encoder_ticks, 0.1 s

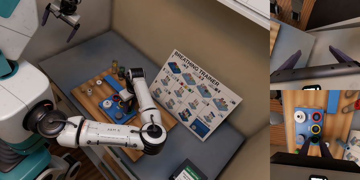R joints 96 64 -101 111 -90 83 -26, 425 -308 79, 0 0 -100, 96 -29 0, 39. L joints 139 8 -137 82 -48 95 -116, 455 194 271, -12 44 -89, -30 84 45, 128. Torso joints 334. Base. Camera -121 -554 993, 57 25 -78, 55 -82 14
3144,2774,893,3307,1029,2997,1748,39,3624,2139,486,2985,1507,3130,725,128,334,0,0,2048

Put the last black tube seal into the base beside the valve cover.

3146,2772,895,3304,1032,3000,1748,39,3624,2138,486,2985,1507,3129,725,128,334,0,0,2048
